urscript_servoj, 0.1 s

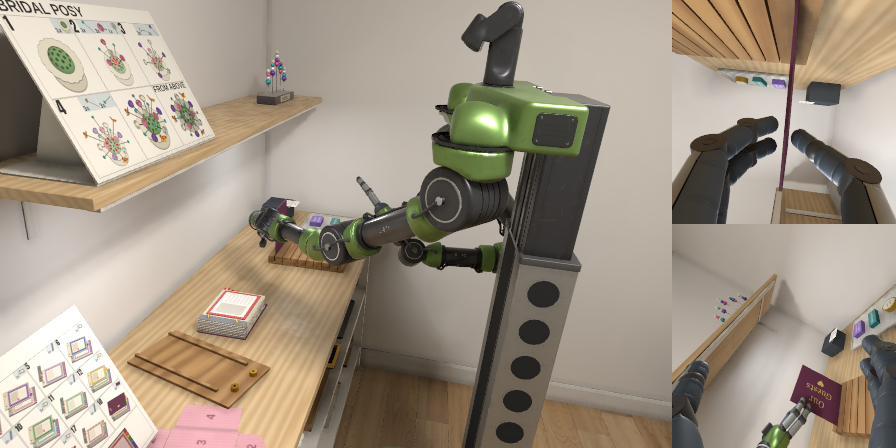R joints -10 -49 139 -147 -53 -92, 318 -355 292, 59 -79 17, -34 -43 -83, 126, tips 0 -81 142, 12 79 144, -12 80 144. L joints -40 51 35 47 -17 -152, 635 -413 153, -7 -94 -34, 100 -7 -2, 12, tips 0 15 145, 12 -14 146, -12 -14 146. Torso joints 564. Base. Camera 155 1094 760, 17 -92 -36, -98 -20 6
servoj([-0.1705, -0.8591, 2.4344, -2.5591, -0.9189, -1.6120]) # right
rq_move(0) # right
set_thumb([0.000, -0.081, 0.142]) # right
set_index([0.012, 0.079, 0.144]) # right
set_middle([-0.012, 0.080, 0.144]) # right
servoj([-0.6962, 0.8816, 0.6080, 0.8252, -0.2913, -2.6443]) # left
rq_move(230) # left
set_thumb([0.000, 0.015, 0.145]) # left
set_index([0.012, -0.014, 0.146]) # left
set_middle([-0.012, -0.014, 0.146]) # left
set_torso([0.564])
set_base([0.000, 0.000, 0.0000])

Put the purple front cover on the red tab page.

set_thumb([0.000, -0.082, 0.141]) # right
set_index([0.012, 0.081, 0.143]) # right
set_middle([-0.012, 0.081, 0.143]) # right
servoj([-0.6961, 0.8827, 0.6050, 0.8283, -0.2897, -2.6473]) # left
rq_move(233) # left
set_thumb([0.000, 0.013, 0.145]) # left
set_index([0.012, -0.012, 0.147]) # left
set_middle([-0.012, -0.012, 0.147]) # left
set_base([0.000, 0.000, 0.0001])
